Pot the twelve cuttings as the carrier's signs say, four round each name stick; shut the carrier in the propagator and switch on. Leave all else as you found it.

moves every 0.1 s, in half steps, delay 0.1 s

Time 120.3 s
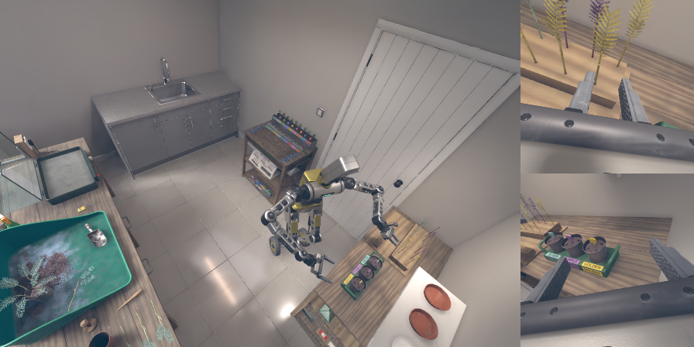C547 R645823364591526468467500406110e545792431 L790844428571543444438500421035e772818527

L550522474
L537520475
L524514480
L516510487
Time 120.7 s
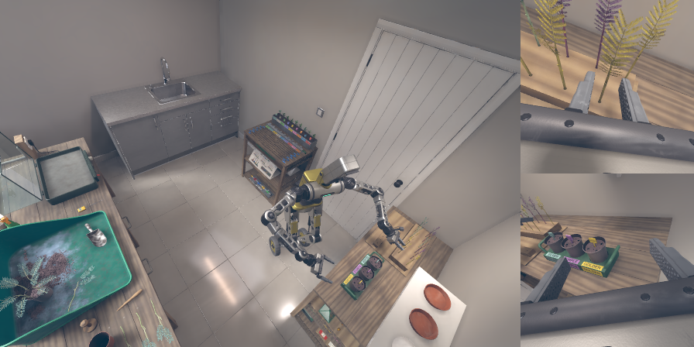C547 R645823364591526468467500406110e545792431 L800848422572542445439500421035e771820524

L508506493
hold
hold
L500500500
L500500500500500500472
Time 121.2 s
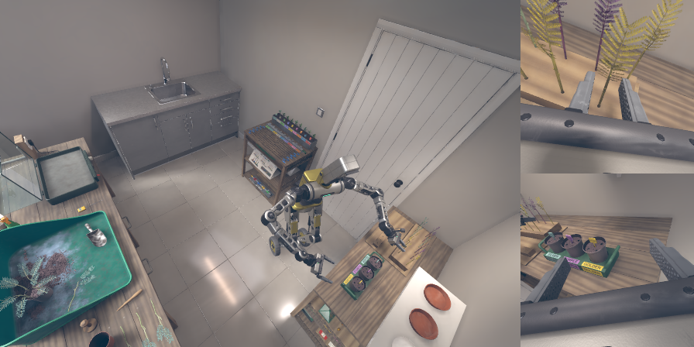C547 R645823364591526468467500406110e545792431 L801849421572542445439500421035e771821523

hold
L500500500
hold
hold
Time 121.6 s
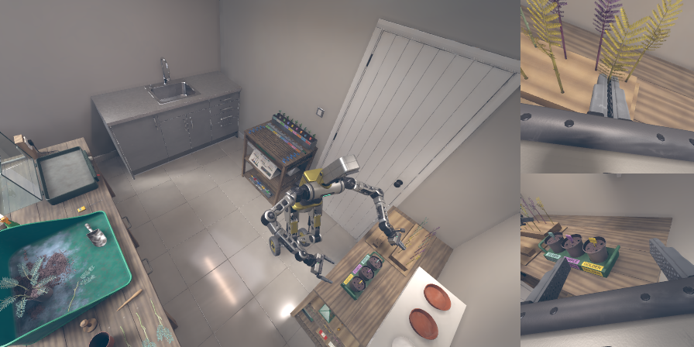C547 R645823364591526468467500406110e545792431 L801849421572542445439500421003e771821523

hold
L500498500
L500486500
L500470500
L500450500
